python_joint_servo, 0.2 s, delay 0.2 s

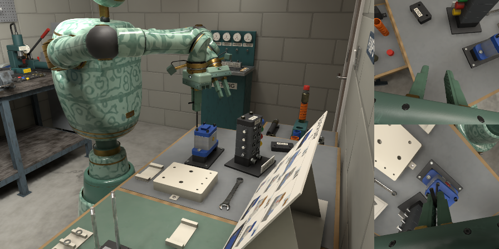R joints 109 26 -101 88 133 -103 38, 515 -115 201, 1 0 -100, -82 58 0, 4. L joints 106 55 -106 119 -127 60 24, 516 173 176, 48 -32 -82, -54 -84 0, 30. Torso joints 350. Base. Camera 908 -1000 506, -41 84 -35, 90 43 0
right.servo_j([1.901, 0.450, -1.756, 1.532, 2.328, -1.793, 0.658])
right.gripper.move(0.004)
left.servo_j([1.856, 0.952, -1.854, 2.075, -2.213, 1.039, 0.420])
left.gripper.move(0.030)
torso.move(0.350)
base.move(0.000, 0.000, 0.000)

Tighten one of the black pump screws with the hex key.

right.servo_j([1.767, 0.463, -1.561, 1.523, 2.292, -1.973, -0.170])
right.gripper.move(0.000)
base.move(0.000, 0.000, 0.001)
